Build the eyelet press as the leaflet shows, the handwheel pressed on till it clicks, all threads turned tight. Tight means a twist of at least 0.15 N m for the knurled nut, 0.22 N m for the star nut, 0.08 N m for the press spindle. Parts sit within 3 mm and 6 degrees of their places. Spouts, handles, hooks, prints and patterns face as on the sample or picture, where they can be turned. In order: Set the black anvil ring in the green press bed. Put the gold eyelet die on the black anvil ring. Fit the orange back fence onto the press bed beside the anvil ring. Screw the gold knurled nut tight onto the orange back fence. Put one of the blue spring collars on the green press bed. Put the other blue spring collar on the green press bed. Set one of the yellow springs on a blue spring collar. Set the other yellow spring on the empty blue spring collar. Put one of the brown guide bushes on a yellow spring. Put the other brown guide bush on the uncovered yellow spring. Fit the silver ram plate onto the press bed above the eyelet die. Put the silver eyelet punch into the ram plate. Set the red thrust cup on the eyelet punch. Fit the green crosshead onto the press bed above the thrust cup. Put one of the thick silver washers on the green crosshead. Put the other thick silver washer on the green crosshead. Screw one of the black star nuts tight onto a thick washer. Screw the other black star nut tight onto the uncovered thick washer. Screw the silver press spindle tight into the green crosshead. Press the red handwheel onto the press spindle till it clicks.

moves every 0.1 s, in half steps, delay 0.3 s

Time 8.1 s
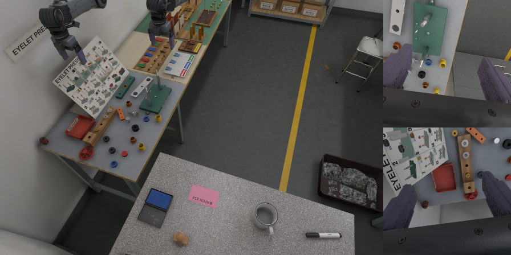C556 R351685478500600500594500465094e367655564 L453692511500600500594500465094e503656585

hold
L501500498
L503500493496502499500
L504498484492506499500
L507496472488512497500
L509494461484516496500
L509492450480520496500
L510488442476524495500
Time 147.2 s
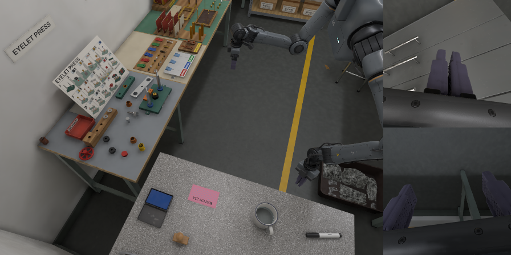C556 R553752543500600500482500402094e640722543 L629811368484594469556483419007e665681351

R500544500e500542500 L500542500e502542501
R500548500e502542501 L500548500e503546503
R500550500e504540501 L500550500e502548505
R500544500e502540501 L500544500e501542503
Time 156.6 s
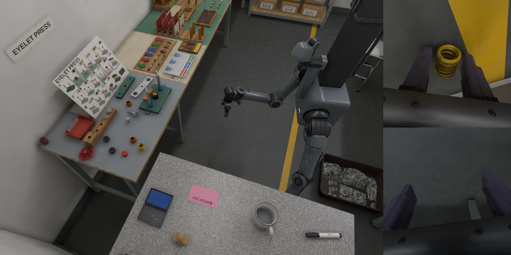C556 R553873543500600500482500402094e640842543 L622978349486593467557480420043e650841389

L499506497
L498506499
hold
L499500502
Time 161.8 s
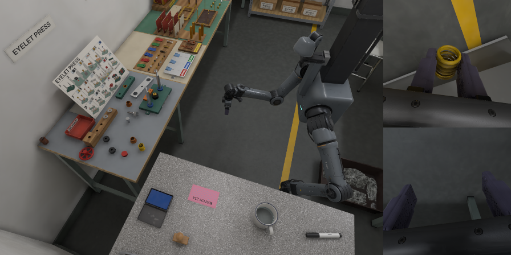C556 R553863543500600500482500402094e640833543 L630923371486593467557480420031e670795354

R500458500e500460500 L499458497e501458498
R500460500e500460500 L500460500e500460500
R500460500e501460498 L500460500e500460500
R500460500e499460497 L500460500e500460500
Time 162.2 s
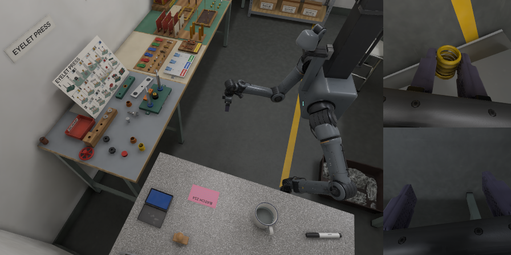C556 R553853543500600500482500402094e640824543 L630913371486593467557480420031e669784353

R500462500e501460498 L500462500e502462501
R500462500e501460498 L498462499e500462500
R500458500e501460498 L500458500e498458499
R501460498e500460500 L500460500e500458500
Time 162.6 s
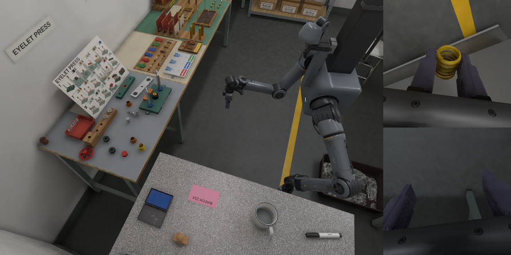C556 R553844543500600500482500402094e639815543 L630904371486593467557480420031e669776353

R501458498e500460500 L500458500e500458500
R500460500e501460498 L500460500e500460500
R500460500e499460497 L500462500e502460501
R500462500e501460498 L500462500e502462501
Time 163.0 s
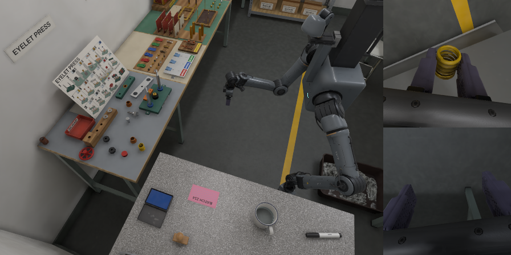C556 R553835543500600500482500402094e640806543 L630894371486593467557480420031e669766353

R500462500e500460500 L500462500e500460500
R500458500e500460500 L500458500e498458499
R500458500e500460500 L500458500e500458500
R500460500e501460498 L498460499e502460501
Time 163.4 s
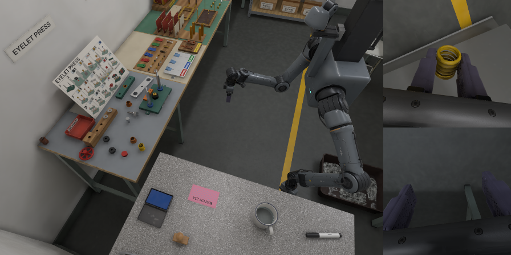C556 R553826543500600500482500402094e640797543 L630886371486593467557480420031e669758353

R500460500e499460497 L500462500e500460500
R500462500e499460497 L500462500e500460500
R500458500e501460498 L500458500e501458498
R500458500e500460500 L500458500e500458500
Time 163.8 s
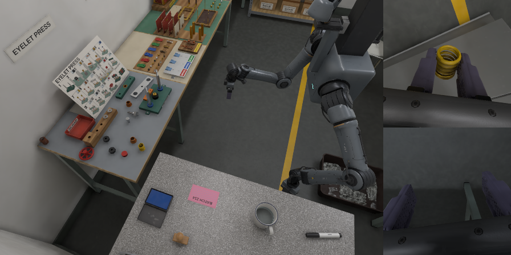C556 R553817543500600500482500402094e639788543 L630877371486593467557480420031e669749353

R500462500e500460500 L501462498e500460500
R500460500e501460498 L500460500e500460500
R500460500e501460498 L500460500e500460500
R500460500e501460498 L498460499e500460500
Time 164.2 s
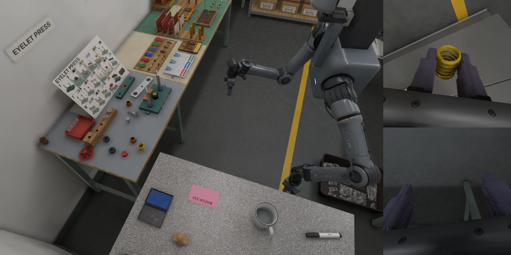C556 R553808543500600500482500402094e640779543 L630868371486593467557480420031e669740353

R500460500e501460498 L500460500e500460500
R500458500e500460500 L500458500e500458500
R500460500e500460500 L500460500e500460500
R500462500e501460498 L500462500e500462500
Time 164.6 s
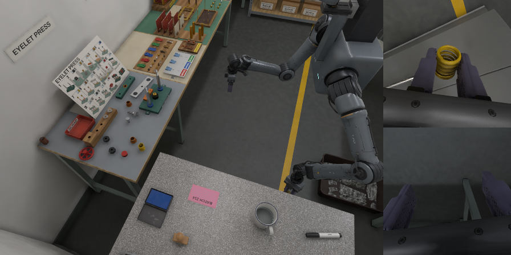C556 R553799543500600500482500402094e639770543 L630859371486593467557480420031e669731353

R500460500e499460497 L500460500e500460500
R500460500e501460498 L500460500e500460500
R500460500e501460498 L500462500e502460501
R500460500e501460498 L500462500e502460501
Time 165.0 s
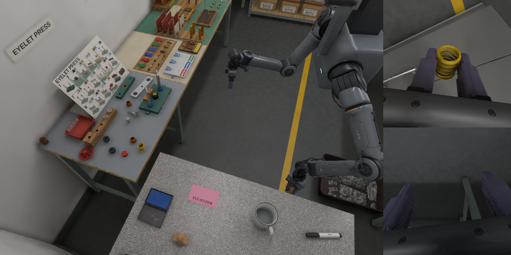C556 R553790543500600500482500402094e639761543 L630850371486593467557480420031e669722353

R500460500e500460500 L500460500e500460500
R500460500e500460500 L500458500e500458500
R500464500e503460499 L500462500e500462500
R500468500e503460499 L500468500e500466504
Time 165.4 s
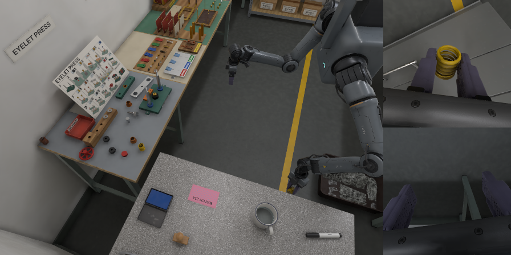C556 R553781543500600500482500402094e639752543 L630841371486593467557480420031e669713353

R501474498e502466501 L500476500e502474505
R500482500e502478501 L500482500e501480503
R502490501e500488500 L502488501e500488500
R502494501 L502492501
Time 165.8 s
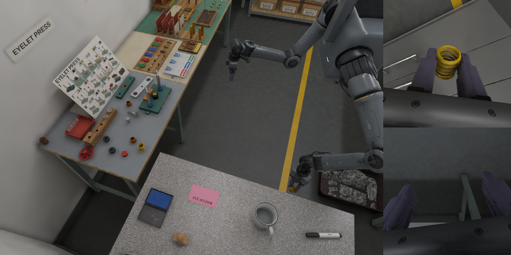C556 R553774543500600500482500402094e640744543 L630834371486593467557480420031e670706354

L500496500
hold
hold
hold
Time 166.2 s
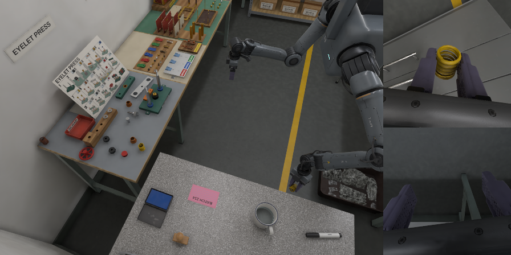C556 R553773543500600500482500402094e640742543 L630833371486593467557480420031e670704354

R498492499e498492499 L500492500e500492500
R498478499e500478500 L500478500e500478500
R500464500e500464500 L500464500e500464500
R500452500e500458500 L500452500e501454498
R500448500e498458499 L500448500e500448496
R500452500e498458499 L500452500e500452496
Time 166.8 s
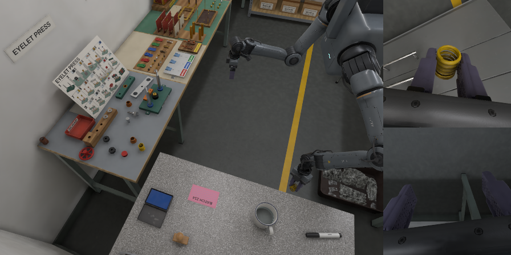C556 R553769543500600500482500402094e640738543 L630829371486593467557480420031e669700354

R500458500e500460500 L498458499e498458499
R500458500e501460498 L500460500e500458500
R500460500e499460497 L500460500e500460500
R501464498e501460498 L498464499e501464503
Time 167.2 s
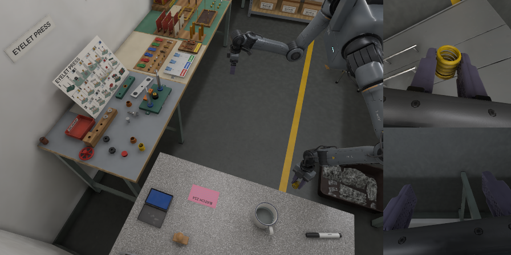C556 R553759543500600500482500402094e640729543 L630819371486593467557480420031e669689353

R500476500e504466501 L498478499e502474505
L500492500e502490505
hold
hold
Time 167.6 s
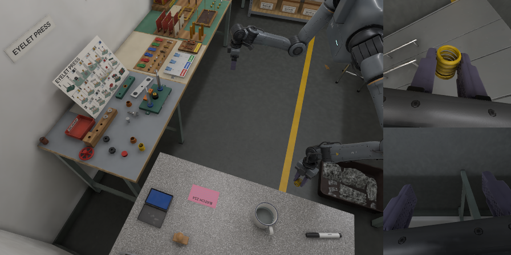C556 R553750543500600500482500402094e640720543 L630810371486593467557480420031e669682354

hold
hold
hold
L497500503500502500500
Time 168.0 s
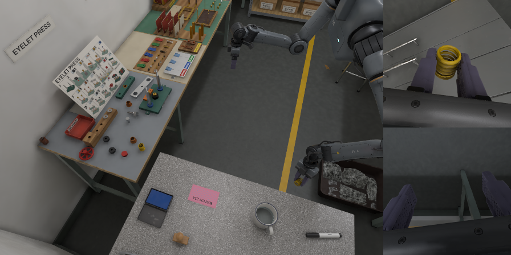C556 R553750543500600500482500402094e640720543 L630810371486593467557480420031e670682354

L491498505501508498500
L483496510503512499500
L474494516503518499500
L466494521501526496500
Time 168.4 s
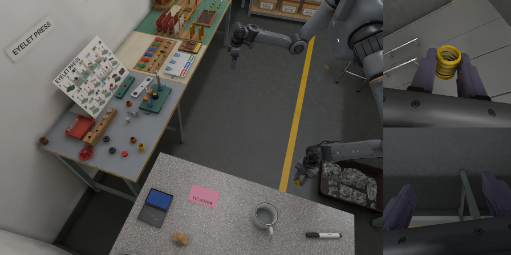C556 R553750543500600500482500402094e640720543 L629810371485593467555480419031e669682354

R500500500 L457492526502532494500
L451488530504538495500
L450484534505544493500
L447482535503548493500
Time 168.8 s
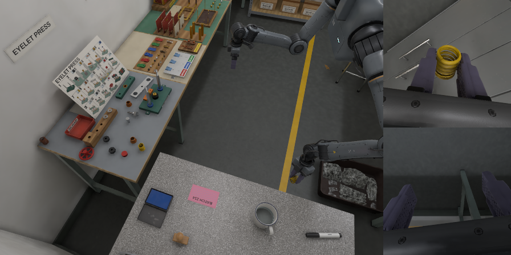C556 R553750543500600500482500402094e640720543 L622809376482594472538480410031e665682353

L445480536501550492500
L447478537502552490500
L451476537502554490500e455492495
L454474535500554489500e454492497
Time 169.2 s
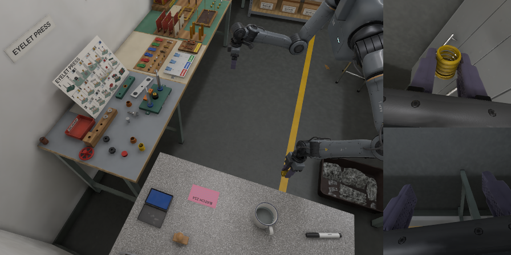C556 R553750543500600500482500402094e640720543 L610805383479596481503481402031e658681352

L454472534498556488500e457494500
L456470534496558490500e459496501
L459466533496560490500e462498502
L460464529494562489500e462498504
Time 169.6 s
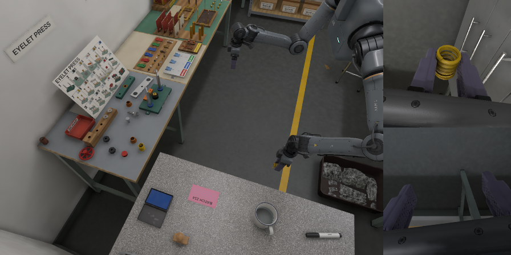C556 R553750543500600500482500402094e640720543 L599799391481598490460483410031e648679351

L460460529492566488500e458500507
L462456530489572489500e460502508
L463450528487580490500e460502510
L464442526482592491500e460500510
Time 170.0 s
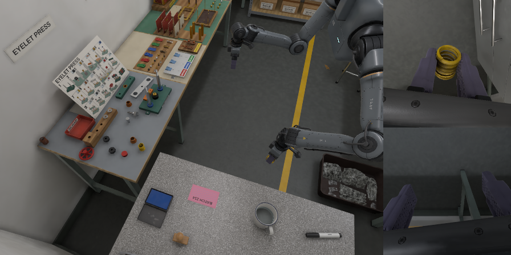C556 R553750543500600500482500402094e640720543 L591791398485599493421484440031e639679352

L466436521479598494500e464496509
L472434517477598497500e471486503
L480438513478592502500e480478496
L486444509481584505500e489466489
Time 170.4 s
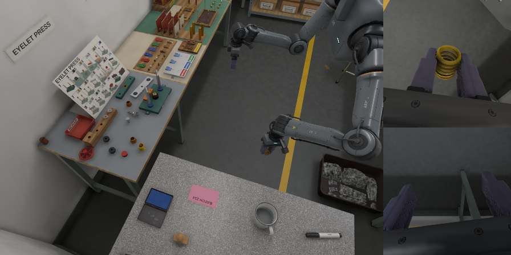C556 R553750543500600500482500402094e640720543 L582779404485598490401486506031e631678354

L490450504484578509500e498450482
L492452503486570509500e504442478
L496456505489562511500e510438480
L499460504492556510500e514430475
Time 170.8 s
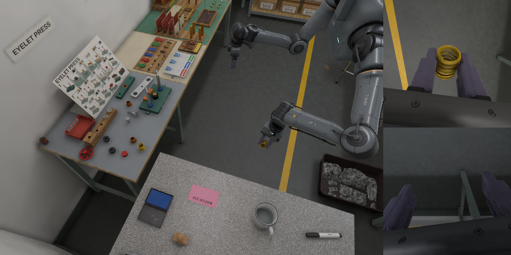C556 R553750543500600500482500402094e640720543 L579766406474596488427489568031e628670351

L501462503492552510500
L501464503494550510500
L503468503496548511500
L504466501497544512500
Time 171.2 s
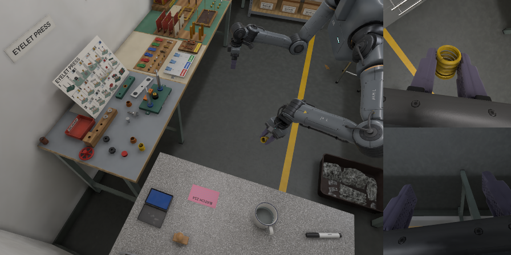C556 R553750543500600500482500402094e640720543 L578757407463593494464491593031e631656347

L506466502498544510500e523434492
L506466502498544510500e526442495
L507464503499544513500e531442497
L511464504499546513500e533440498
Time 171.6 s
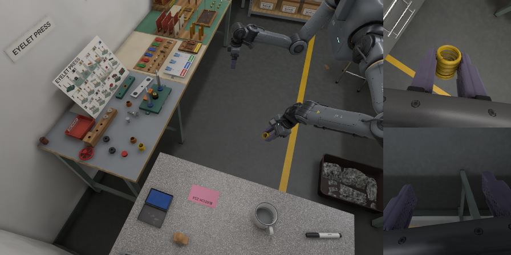C556 R553750543500600500482500402094e640720543 L580749408456590506499493600031e635641344

L513462505501548513500e536444501
L516460504503550514500e542448504
L517460505503550514500e545456505
L519462507504546512500e545464505
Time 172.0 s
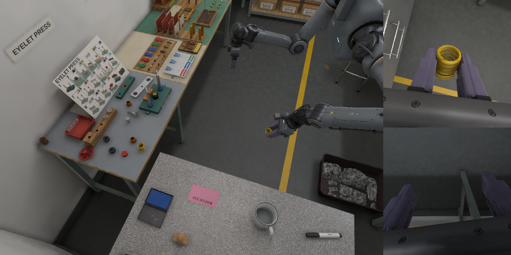C556 R553750543500600500482500402094e640720543 L582741408453585522534495594031e642629344

L520464508504542510500e543472506
L520466508505540509500e539474505
L520468508505536509500e536484506
L519470507506532507500e535490505
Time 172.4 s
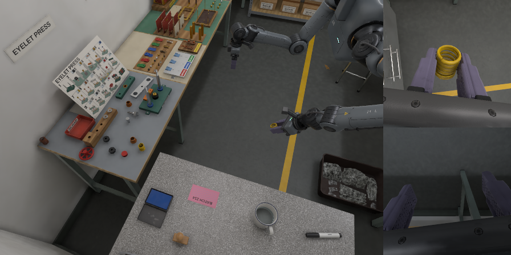C556 R553750543500600500482500402094e640720543 L586733410456580541565497576031e652620345

L519472507507530505500e531494504
L517474507507528505500e525496503
L516478508506524507500e521498502
L516480508505520504500e518500503
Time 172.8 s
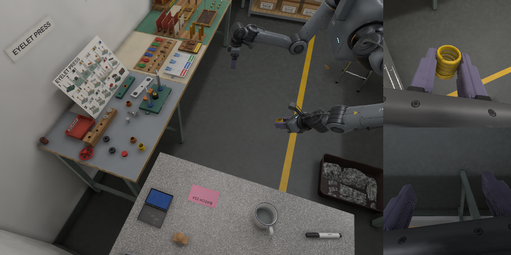C556 R553750543500600500482500402094e640720543 L590726412464575555583498556031e660617347

L514482508504518501500e514500501
L510486506504514501500e513504501
L507490503503510503500
L506494502502506501500
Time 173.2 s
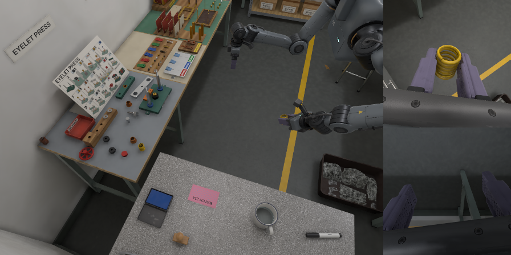C556 R553750543500600500482500402094e640720543 L594721413471572563591499542031e664617347

L502496501502504501500
hold
hold
hold
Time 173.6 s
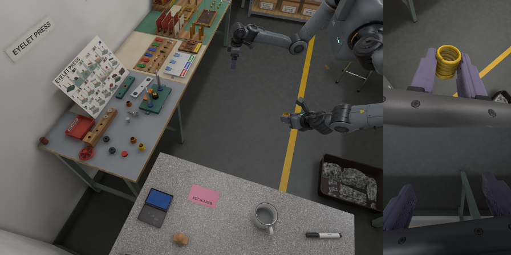C556 R553750543500600500482500402094e640720543 L595719414474571566593500537031e665617347

B503499500
B508498500
B515497501
B522495501
B528494501
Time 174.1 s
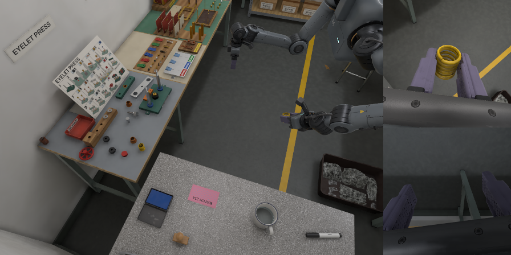C556 R552750543500600500482500402094e639720544 L594720414474570566593500537031e664617348

B534493502
B539492502
B544490502
B549489502
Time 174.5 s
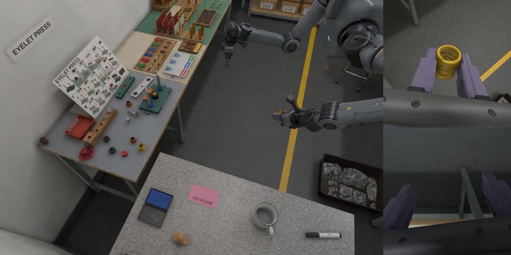C556 R540750548500600500483500401094e627720548 L583720419474570566593500537031e653617352

B554488503
B557488503
B561487503
B564487503
